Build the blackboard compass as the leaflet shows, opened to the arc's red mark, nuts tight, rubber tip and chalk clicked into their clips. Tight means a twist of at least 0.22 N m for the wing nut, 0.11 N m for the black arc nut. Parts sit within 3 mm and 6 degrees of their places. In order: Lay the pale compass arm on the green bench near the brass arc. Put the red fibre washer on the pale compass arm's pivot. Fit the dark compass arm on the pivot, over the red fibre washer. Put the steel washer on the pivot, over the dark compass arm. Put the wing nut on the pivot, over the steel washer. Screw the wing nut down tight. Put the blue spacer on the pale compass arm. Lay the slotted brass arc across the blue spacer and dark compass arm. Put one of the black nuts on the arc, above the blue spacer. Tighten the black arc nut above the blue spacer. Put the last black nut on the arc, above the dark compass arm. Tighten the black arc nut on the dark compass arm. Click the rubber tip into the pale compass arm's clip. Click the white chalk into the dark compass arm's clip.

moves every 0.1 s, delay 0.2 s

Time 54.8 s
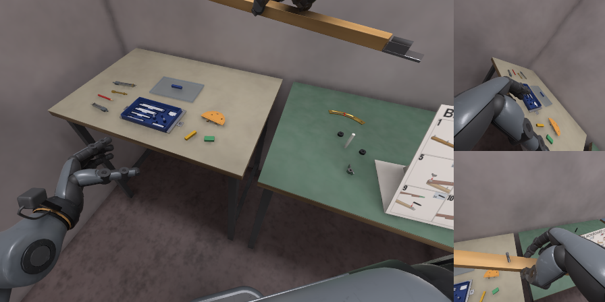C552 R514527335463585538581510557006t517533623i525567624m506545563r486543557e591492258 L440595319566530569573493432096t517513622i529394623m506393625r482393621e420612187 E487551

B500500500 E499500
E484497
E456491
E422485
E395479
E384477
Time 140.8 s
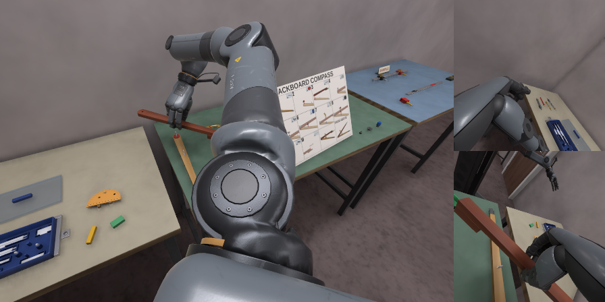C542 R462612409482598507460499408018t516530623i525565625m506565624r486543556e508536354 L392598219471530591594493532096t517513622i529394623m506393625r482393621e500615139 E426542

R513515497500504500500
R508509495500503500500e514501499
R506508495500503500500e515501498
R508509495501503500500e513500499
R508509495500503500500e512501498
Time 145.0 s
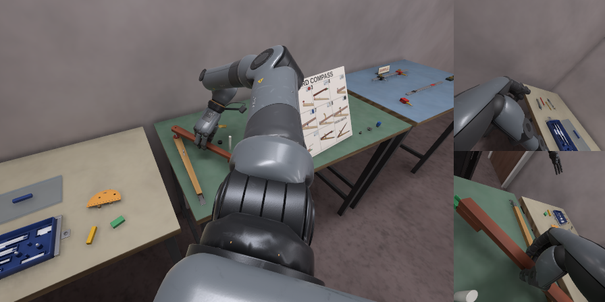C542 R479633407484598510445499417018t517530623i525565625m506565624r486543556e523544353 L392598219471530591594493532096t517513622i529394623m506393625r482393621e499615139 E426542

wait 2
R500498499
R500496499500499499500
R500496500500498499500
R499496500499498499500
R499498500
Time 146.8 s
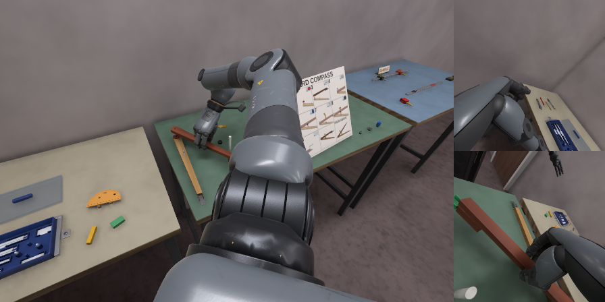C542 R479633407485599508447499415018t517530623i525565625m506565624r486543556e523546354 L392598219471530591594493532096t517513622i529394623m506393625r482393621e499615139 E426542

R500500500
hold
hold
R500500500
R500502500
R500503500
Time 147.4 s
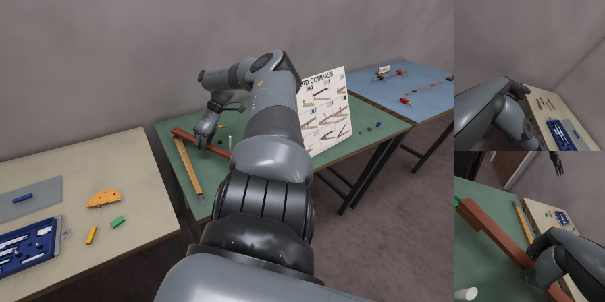C542 R479634407485599508447499415018t517530623i525565625m506565624r486543556e523546354 L392598219471530591594493532096t517513622i529394623m506393625r482393621e499615139 E426542

R500503500
Rt504535484m500482492
hold
hold
R500502499
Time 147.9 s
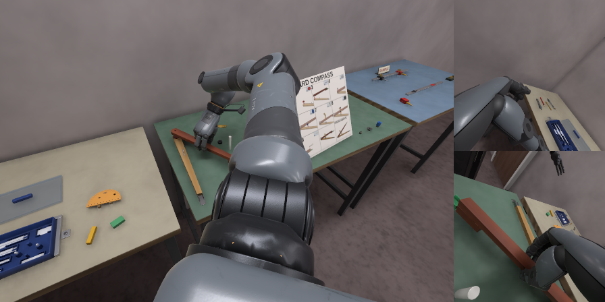C542 R479635407485599508447499415018t517530623i525565625m506565624r486543556e522547354 L392598219471530591594493532096t517513622i529394623m506393625r482393621e499615139 E426542

R500504500
R500507500
R500507500
R500507499
R500505499
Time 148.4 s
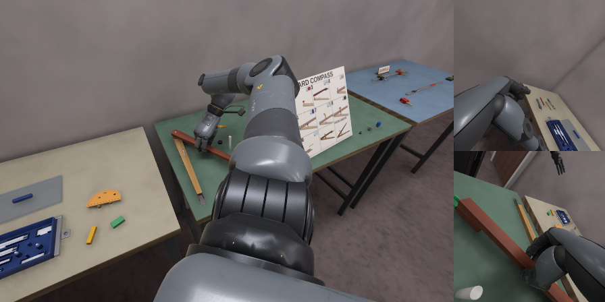C542 R479638407485599508447499415018t517530623i525565625m506565624r486543556e522549354 L392598219471530591594493532096t517513622i529394623m506393625r482393621e499615139 E426542

R500502500
hold
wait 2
R499499499
R499499498500501500500
R499500497500502500500
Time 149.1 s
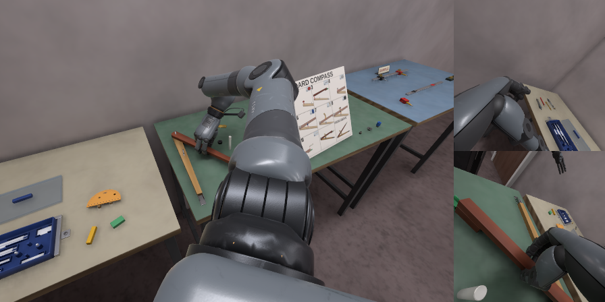C542 R479640407485599508447499415018t517530623i525565625m506565624r486543556e522550354 L392598219471530591594493532096t517513622i529394623m506393625r482393621e499615139 E426542

R499500497500502500500
R499499498
R499499499
hold
hold
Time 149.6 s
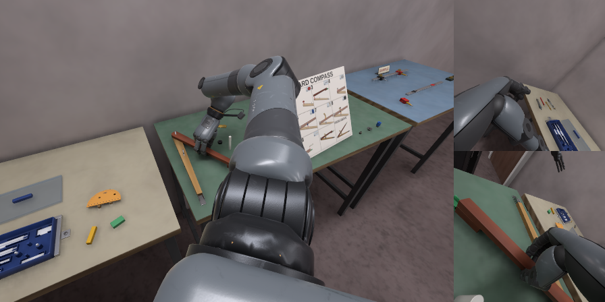C542 R479639406485599509444499417018t517530623i525565625m506565624r486543556e523549354 L392598219471530591594493532096t517513622i529394623m506393625r482393621e499615139 E426542

hold
hold
R500500499500501500500
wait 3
R500499500t502519494i499489497m500490496
Rt500501500i500499500m500499500
Rt500499500i500501500m500501500
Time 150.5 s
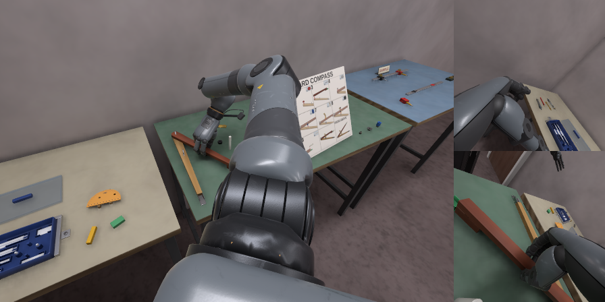C542 R479640406485599509444499417019t517530623i525565625m506565624r486543556e523548354 L392598219471530591594493532096t517513622i529394623m506393625r482393621e499615139 E426542

Rt500499500i500502500m500502500
Rt500499500i500502500m500502500
Rt500499500i500503500m500502500
Rt500493499i501506500m500506500r500499504
Rt500494500i500504500m500505500r500497506
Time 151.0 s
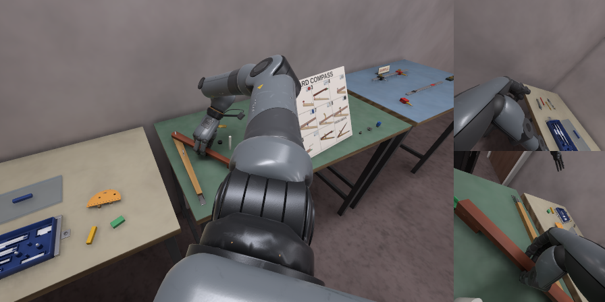C542 R479640406485599509444499417025t516526624i525568625m506568625r486543556e523548354 L392598219471530591594493532096t517513622i529394623m506393625r482393621e499615139 E426542

Rt500496500m500502500r500497507
Rr500499505
Rr500500504
hold
Rr500500502
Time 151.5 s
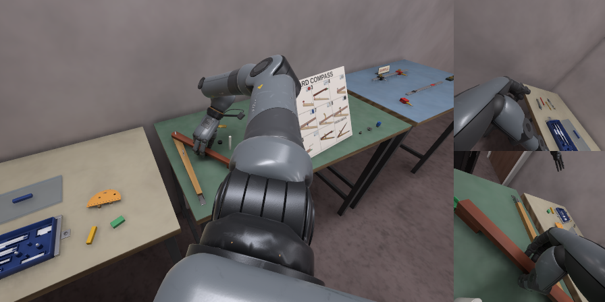C542 R479639406485599509444499417034t516521624i526572625m506572625r487540565e523548354 L392598219471530591594493532096t517513622i529394623m506393625r482393621e499615139 E426542

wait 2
R500497500
R500492500
R500484500
R500479499
R500480499
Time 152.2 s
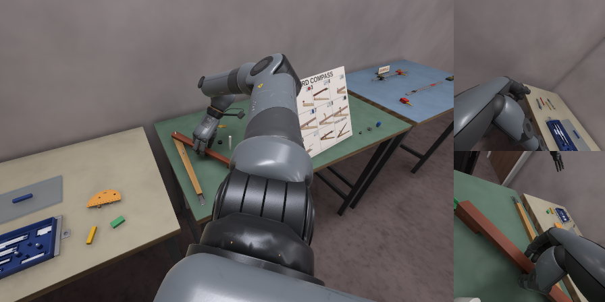C542 R479637406486599509444499417034t516521624i526572625m506572625r487540567e523546354 L392598219471530591594493532096t517513622i529394623m506393625r482393621e499615139 E426542

R500485500
R500492500
hold
R500500500
hold
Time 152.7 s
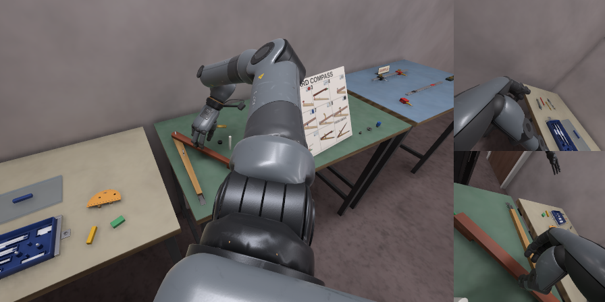C542 R478629406486599509444499417034t516521624i526572625m506572625r487540567e523541353 L392598219471530591594493532096t517513622i529394623m506393625r482393621e499615139 E426542

R499500499
R496498495499501499500e503498498
R492496491499502499500e505495497
R490495488499503499500e505493497
R489494488498503499500e503493497
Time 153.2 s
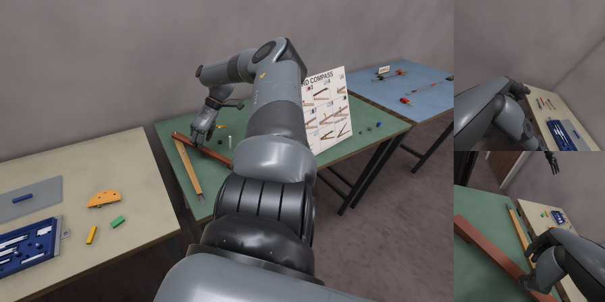C542 R477629404487599508443499418034t516521624i526572625m506572625r487540567e523540353 L392598219471530591594493532096t517513622i529394623m506393625r482393621e499615139 E426542

R490495489498503498500e503494497
R489495489498503499500e506496497
R491496489498503499500e511500497
R486493483498505498500e520506497
R474487470496508496500e529512495
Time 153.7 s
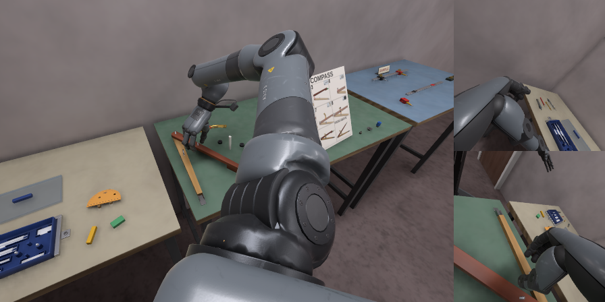C542 R471626398490599506438498422034t516521624i526572625m506572625r487540567e527537351 L392598219471530591594493532096t517513622i529394623m506393625r482393621e500615139 E426542

R464482461494511495500e528516495
R459480457494512496500e520517497
R459481456494512495500e511516499
R460482456493512495500e506518500
R460482455493512495500e497513503
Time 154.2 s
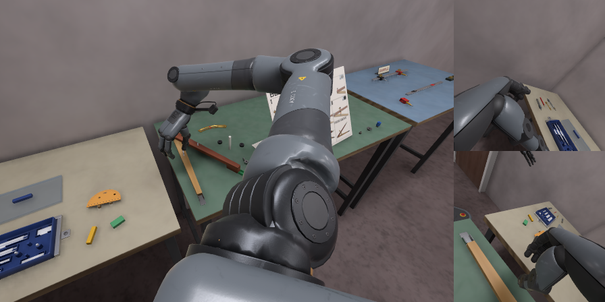C542 R453618378499600498424498435034t516521624i526572625m506572625r487540567e538545349 L392598219471530591594493532096t517513622i529394623m506393625r482393621e499615139 E426542

R461482455493512495500e489498504
R461481456493512495500e483485504
R461482456492512496500e479478503
R461482456492512497500
R461482456491512498500
